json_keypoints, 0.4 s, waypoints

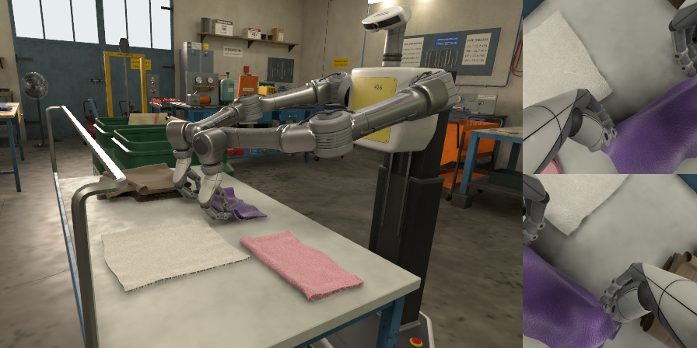R 692 -190 834, -69 -13 -71, 70 12 -70, 0, tips 19 50 132, 28 61 136, 5 62 136, -11 54 131. L 658 7 835, -69 -12 -71, -70 -12 70, 0, tips 19 -50 131, 19 -66 136, 5 -60 134, -11 -56 132. Base. Camera 977 976 1236, -40 -88 -26, -92 40 4
{"right": {"points": [775.0, -174.6, 918.9, 685.0, -191.2, 840.7, 699.0, -188.8, 826.7], "thumb": [18.7, 50.5, 131.9], "index": [27.5, 61.3, 136.1], "middle": [5.1, 61.7, 136.3], "ring": [-10.9, 54.0, 131.0]}, "left": {"points": [741.2, 21.0, 920.8, 651.2, 5.9, 842.1, 665.3, 8.3, 828.1], "thumb": [18.7, -50.1, 131.1], "index": [18.5, -65.7, 136.0], "middle": [5.5, -60.1, 134.5], "ring": [-11.1, -56.0, 131.6]}, "base": [0.0, 0.0, 0.000]}

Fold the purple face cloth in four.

{"right": {"points": [744.2, -179.5, 956.5, 665.7, -193.8, 866.4, 681.5, -191.1, 854.4], "thumb": [21.6, 79.0, 115.2], "index": [20.9, 37.9, 125.1], "middle": [6.1, 47.8, 129.6], "ring": [-10.9, 54.8, 131.0]}, "left": {"points": [710.8, 18.3, 957.2, 632.1, 5.6, 867.0, 647.9, 8.4, 855.0], "thumb": [21.8, -76.4, 116.8], "index": [21.1, -40.9, 125.8], "middle": [6.3, -51.4, 130.5]}, "base": [-0.1, -0.1, 0.000]}
